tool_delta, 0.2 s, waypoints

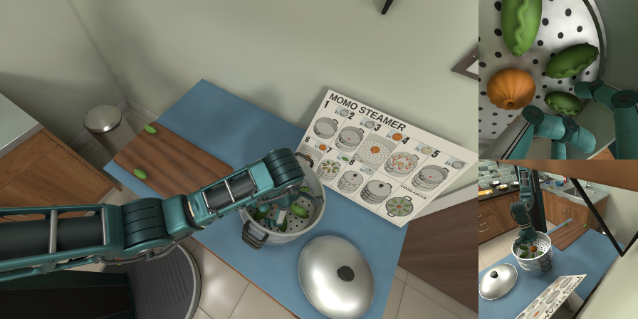R 79 587 173, -23 96 -19, -73 -29 -62, 45, tips 0 30 107, 27 16 152, -27 16 152. Base. Camera 739, 1 87 49, 100 -1 0

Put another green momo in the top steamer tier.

R500504487500500500499t500500499i500500500m500500500 B500500500
